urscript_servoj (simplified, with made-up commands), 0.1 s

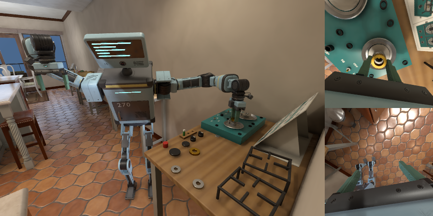R joints 8 123 57 107 -49 107 -134, 374 -324 1196, 0 0 -100, 0 -100 0, 110. L joints 94 101 -62 89 95 -94 -104, 334 669 955, 0 0 -100, 100 -7 0, 40. Torso joints 383. Base. Camera 1129 181 1343, -94 5 -35, 6 100 -2
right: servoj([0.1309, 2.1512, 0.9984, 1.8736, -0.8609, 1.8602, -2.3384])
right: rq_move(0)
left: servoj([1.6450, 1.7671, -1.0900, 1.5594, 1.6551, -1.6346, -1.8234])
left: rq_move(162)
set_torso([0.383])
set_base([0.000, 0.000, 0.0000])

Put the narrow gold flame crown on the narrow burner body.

left: servoj([1.6435, 1.7676, -1.0921, 1.5601, 1.6554, -1.6310, -1.8232])
left: rq_move(254)
set_base([0.000, 0.000, 0.0003])
